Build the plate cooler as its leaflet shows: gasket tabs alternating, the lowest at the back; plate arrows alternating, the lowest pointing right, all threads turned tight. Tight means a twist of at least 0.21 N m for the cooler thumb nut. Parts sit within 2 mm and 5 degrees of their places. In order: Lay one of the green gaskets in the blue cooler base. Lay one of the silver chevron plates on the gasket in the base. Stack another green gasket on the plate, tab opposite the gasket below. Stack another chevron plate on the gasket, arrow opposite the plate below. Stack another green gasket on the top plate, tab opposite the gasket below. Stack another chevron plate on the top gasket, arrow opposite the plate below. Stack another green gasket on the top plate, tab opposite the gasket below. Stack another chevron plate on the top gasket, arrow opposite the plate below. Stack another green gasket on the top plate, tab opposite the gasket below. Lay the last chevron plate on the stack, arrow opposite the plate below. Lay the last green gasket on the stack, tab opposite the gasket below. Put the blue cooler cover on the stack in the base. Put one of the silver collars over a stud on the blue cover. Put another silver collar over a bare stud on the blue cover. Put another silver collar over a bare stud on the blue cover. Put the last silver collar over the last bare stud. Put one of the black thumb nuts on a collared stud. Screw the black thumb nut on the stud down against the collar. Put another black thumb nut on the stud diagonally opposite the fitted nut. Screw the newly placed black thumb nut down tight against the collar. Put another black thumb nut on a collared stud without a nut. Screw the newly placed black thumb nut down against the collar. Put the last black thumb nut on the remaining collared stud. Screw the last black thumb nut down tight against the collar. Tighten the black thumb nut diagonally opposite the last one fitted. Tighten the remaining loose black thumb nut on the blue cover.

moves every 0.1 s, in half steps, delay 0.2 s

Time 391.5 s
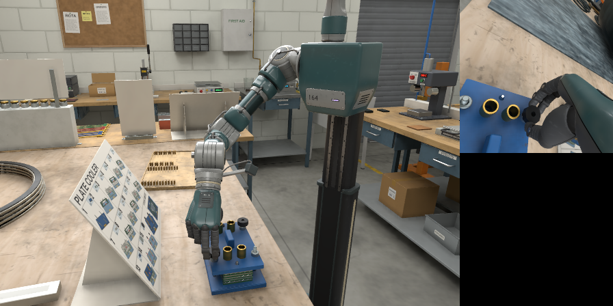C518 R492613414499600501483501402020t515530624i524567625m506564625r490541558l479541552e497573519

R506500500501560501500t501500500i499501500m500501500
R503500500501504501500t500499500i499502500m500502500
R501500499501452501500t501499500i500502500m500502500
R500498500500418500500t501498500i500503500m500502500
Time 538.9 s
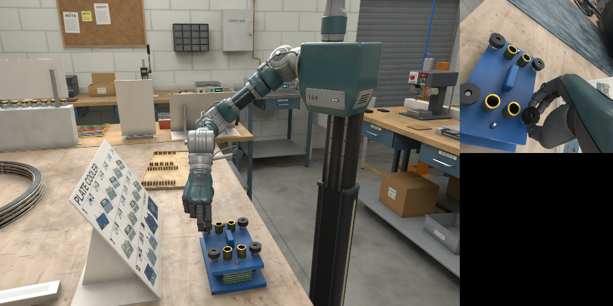C518 R486613443499600500499500400020t512530624i524566625m506564624r490542557l478541551e487569549

R506498500500518500500
R506498503500552500500t511519494m499492497
R507498502500580500500t511520493i498490497
R508498500500590500500t511521493i497488497m500492497
R508496500500586500500t507512497i498493499m500495499
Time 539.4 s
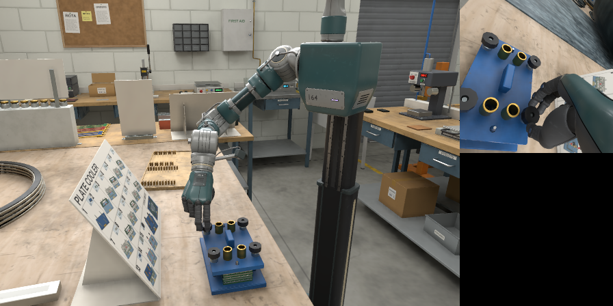C518 R486613443499600500484500401019t512531624i524566625m506564624r489543556l478542551e489571549

R507496499500574500500t501501500i500499500m500499500
R504496499500542500500t503498501i500501500m500501500
R506498500500490500500t504497500i500501499m500503499
R504500499501444501500t504497500i500502500m500504500
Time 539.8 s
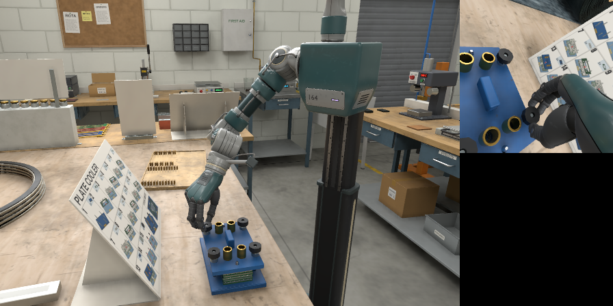C518 R487613443499600500432499426019t508531623i525567626m505563625r489543556l478542551e498580543

R503500500501412501500t503498500i500502500m500503500
R501500499500400500500t502499500
R500500500500398500500i499500500m500501500
R500500500499398501500t501498500i499499500r500499502l500499501
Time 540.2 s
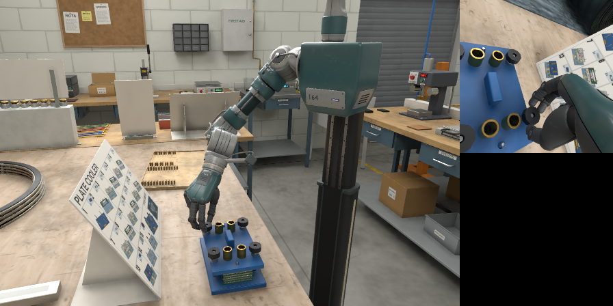C518 R487613443498600501457500410026t512527624i525570625m505567624r489543556l478542551e494576547

R501498499499400501500t501497501m501501501r501497503l501497503
R501498499500404500500t502501501i500498500m501500501r501498510l501497509
R504498499500412500500t502504501i500495500m501497501
R504500499499428499500i500495500m500495500
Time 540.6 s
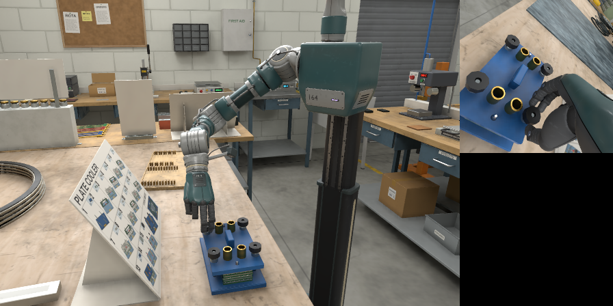C518 R486614443498600501528501404028t513526624i524570625m506569625r490541558l478540552e484565547

R506500500499480499500t501503500i499499500m500499500l500501501
R503500503500536500500t501512496i499495498m500496498r500500499l500501499
R503498506500566500500t501522492i499491497m500493496r500500497l501500497
R503498503499570499500i499490497m499492496l501500497
